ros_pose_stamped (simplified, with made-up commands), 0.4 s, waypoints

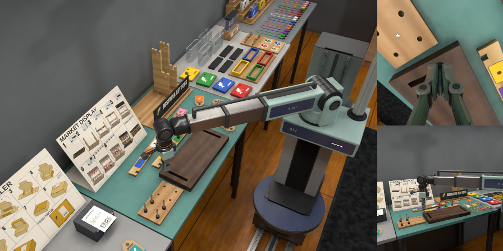R 605 -495 892, 0 1 -100, -50 -86 -1, 6. Base. Camera 1497 107 2148, -64 -35 -68, -48 87 0
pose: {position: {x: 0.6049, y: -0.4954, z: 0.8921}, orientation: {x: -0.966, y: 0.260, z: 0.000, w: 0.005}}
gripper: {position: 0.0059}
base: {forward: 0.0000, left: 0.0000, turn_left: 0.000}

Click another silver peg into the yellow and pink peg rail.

pose: {position: {x: 0.5141, y: -0.5663, z: 0.8752}, orientation: {x: -0.966, y: 0.258, z: -0.004, w: -0.001}}
gripper: {position: 0.0000}
base: {forward: -0.0005, left: 0.0000, turn_left: 0.000}
